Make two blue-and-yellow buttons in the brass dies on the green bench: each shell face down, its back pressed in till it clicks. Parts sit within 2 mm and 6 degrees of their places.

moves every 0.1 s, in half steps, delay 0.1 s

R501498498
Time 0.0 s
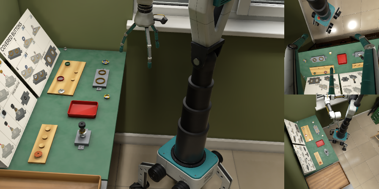C538 R507703581500600500432500427175t500404700i583548700m417548700e520644668

B500502503
B500509512
B500518524
B500528537
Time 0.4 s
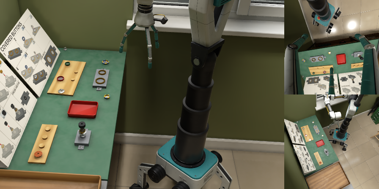C538 R506702577499600499434499424175t500404700i583548700m417548700e515644663

B499536548
B498543557
B498548565
B498551571
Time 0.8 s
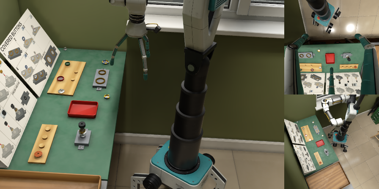C538 R498703550500600500448500415175t500404700i583548700m417548700e492643636

B497554575
R504498501 B497556577
B497556577
B497554575
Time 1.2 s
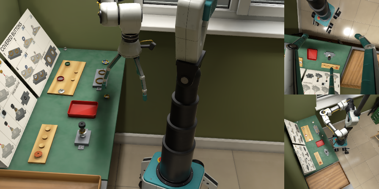C538 R495703514500600500469500405175t500404700i583548700m417548700e470643597

B497551570
B498547564
B498541556
B499534547
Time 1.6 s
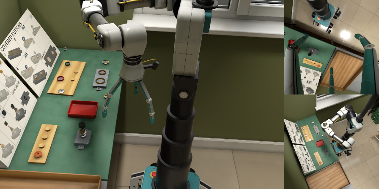C538 R499703482500600500488500401175t500404700i583548700m417548700e458643560

B499526536
B500518524
B500509512
hold
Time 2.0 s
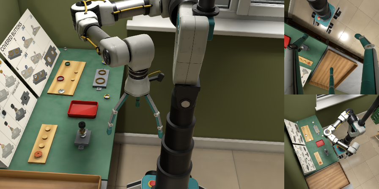C538 R502703470500600500496500400175t500404700i583548700m417548700e455643545

hold
hold
hold
hold
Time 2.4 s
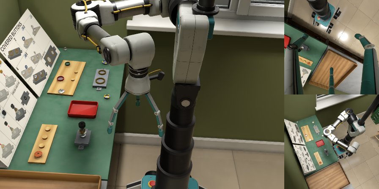C538 R502703471500600500496500400175t500404700i583548700m417548700e455644546

hold
hold
hold
hold
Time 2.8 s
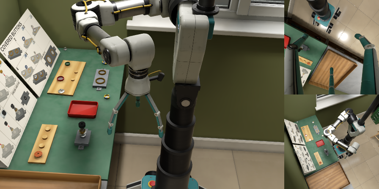C538 R502703471500600500496500400175t500404700i583548700m417548700e455644545

R493500519500508500500t500504500i497498500m503498500e492484523
R482500541500518500500t500509500i492495500m508495500e482466549
R466500578500530500500t500512500i490494500m510494500
R454498605500538500500t500511500i490495500m510495500
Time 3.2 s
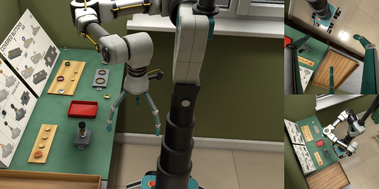C538 R501703474500600500490500401164t500411700i577544700m423544700e454641548

R444498626500544500500t500511500i490495500m510495500
R440500631500546500500t500511500i491495500m509495500
R440500633502546501500t500511500i491494500m509494500
R442500633502546501500t500511500i491494500m509494500
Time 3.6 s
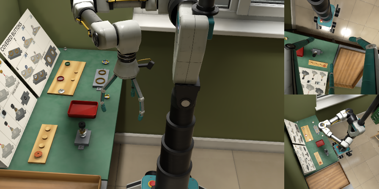C538 R491703494500600499466499406134t500427700i564537700m436537700e450640569

R442500633502546501500t500511500i490494500m509494500
R442500631502546501500t500511500i490495500m510495500
R440500631502546499500t500511500i490495500m510495500
R441500629502546499500t500511500i490494500m510495500
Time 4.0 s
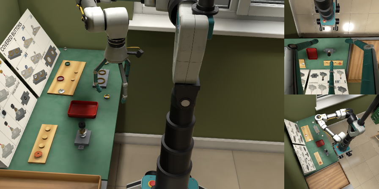C538 R482703517499600499443499418105t500442700i551530700m449530700e452640597

R441500629502546501500t500511500i490494500m510494500
R441500629502548501500t500512500i490494500m510494500
R440500631502548501500t500512500i490494500m510494500
R440500631502548501500t500512500i490494500m510494500
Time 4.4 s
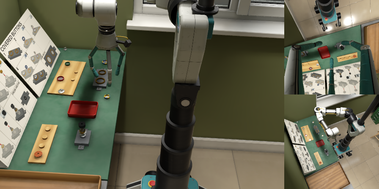C538 R471704542500600499421500439071t500460700i536521700m463521700e467641630

R446502632502546501500t500505500i495497500m505497500
R456504635502546501500t500504500i495497500m505497500
R470506637502546501500t500504499i496498499m504497499
R481508640502546501500t500510497i489494497m511493497e634490608
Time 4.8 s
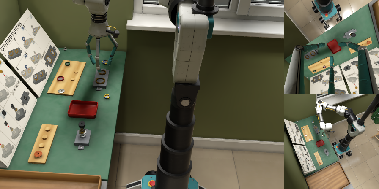C538 R463705562500600500409500459056t500467700i530517700m470517700e480641645

R489510642502546501500t500499500i499500500m501499500e641488598
R493512643502546501500t500496501e644486586
R493512643500546500500e644492572
R493512643500546500500e643496561
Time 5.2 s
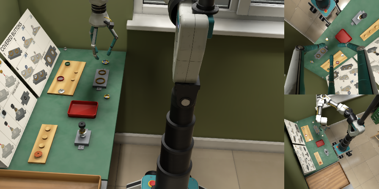C538 R461707589500600500401500488051t500468699i527516699m472516699e508639664

R493512643502548501500
R495512644502548501500
R495512644502546501500
R495512644502546501500
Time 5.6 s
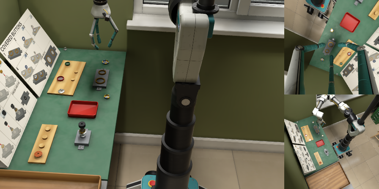C538 R461709610500600499401500511052t500467699i528516700m472516700e524638669

R495512644502546501500
R493512643502546501500
R493510643502548501500
R493510643501548502500
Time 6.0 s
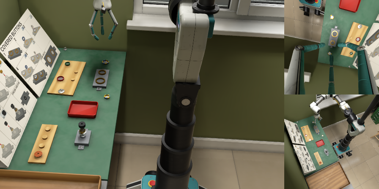C538 R460711634501600499407501537052t500467699i528516700m472516700e539636672

R495510644501546502500
R496512640502544501500
R498510620502534501500
R496506595502524501500
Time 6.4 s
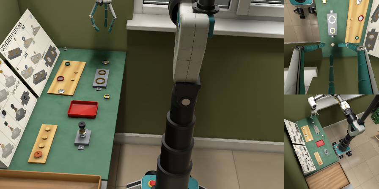C538 R459714661500600499421501562052t500467699i528516700m472516700e547634672

R499504564502514501500
R499500539502508501500
R500500521
hold
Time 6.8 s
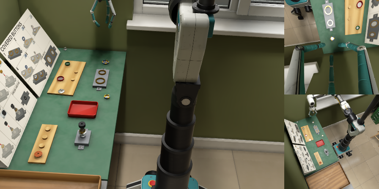C538 R459715669500600499425501566052t500467699i528516700m472516700e548634672

hold
hold
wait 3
R504494495
R504494493
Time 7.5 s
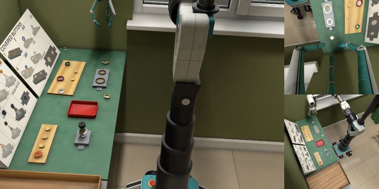C538 R459715670500600500425500567052t500467699i528516700m472516700e548634672

hold
R502494494
R501496496
hold
hold
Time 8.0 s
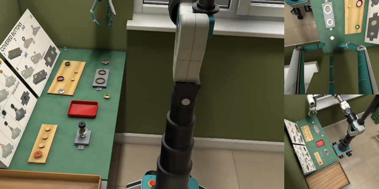C538 R459715670500600500425500567052t500467699i528516700m472516700e548634672

hold
R502504499e502510501
R502516499e502520501
R502530499e500532500
R503544497e500538500
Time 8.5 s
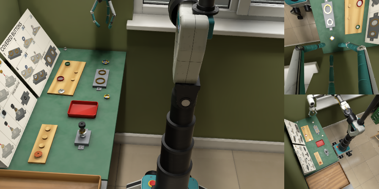C538 R459717670500600500425500567052t500467699i528516700m472516700e548636672

R501554496e500540500
R503548497e500538500
R502542499e500534500
R502532499e500530500
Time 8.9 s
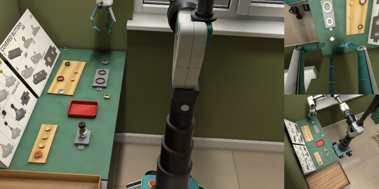C538 R459725670500600500425500567052t500467699i528516700m472516700e548641672

R501528496e500528500
R501526496e500526500
R501524496e500524500
R502522499e500522500
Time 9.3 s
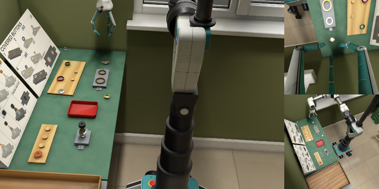C538 R459730669500600500425500567052t500467699i528516700m472516700e548646672

R502518499e500520500
R502518499e500518500
R503516497e500518500
R503516497e500518500
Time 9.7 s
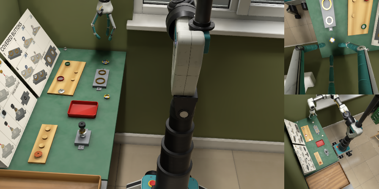C538 R459734670500600500425500567052t500467699i528516700m472516700e548649672

R503516497e500518500
R501512498e498518499
R501514498e498516499
R502514499e498514499
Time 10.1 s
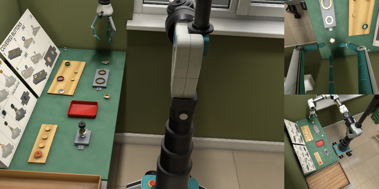C538 R459737670500600500425500567052t500467699i528516700m472516700e548653672

R503514497e500512500
R503510497e500512500
R501508496e500512500
R501510498e498512499
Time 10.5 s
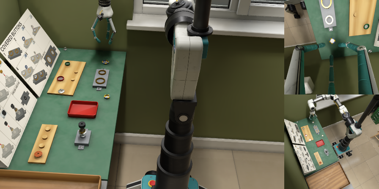C538 R459740670500600500425500567052t500467699i528516700m472516700e548654672

R501510498e498512499
R502508499e498512499
R503510497e500512500
R503510497e500512500
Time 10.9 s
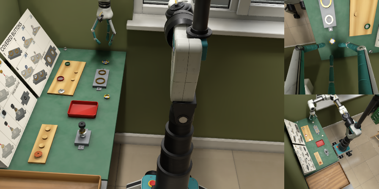C538 R459741670500600500425500567052t500467699i528516700m472516700e548656672

R503510497e498512499
R501508498e498510499
R501506498e498508499
R502506499e496506499
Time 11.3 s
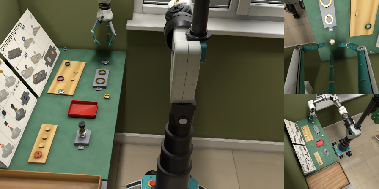C538 R459743670500600500425500567052t500467699i528516700m472516700e548658672

R503506497e496504499
Re498504499
R501504496e496504499
Re496504499
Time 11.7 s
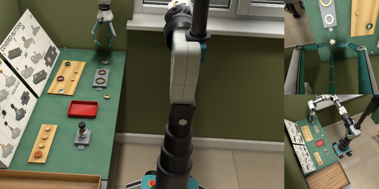C538 R459745669500600500425500567052t500467699i528516700m472516700e548658672

R501502498e496506499
R502508499e497508497
R502518499e497514497
R503536497e496528499
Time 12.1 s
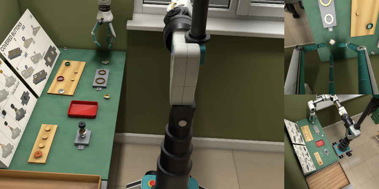C538 R459746670500600500426500567052t500467699i528516700m472516700e547659672

R501544498e496536499
R501546498e496538499
R502544499e496536499
R503542497e494532498
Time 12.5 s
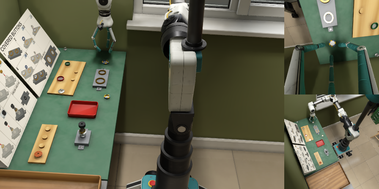C538 R459754670500600500425500567052t500467699i528516700m472516700e547665672

R503542497e495526496
R502538499e495524496
R501528498e495518496
Re497508497
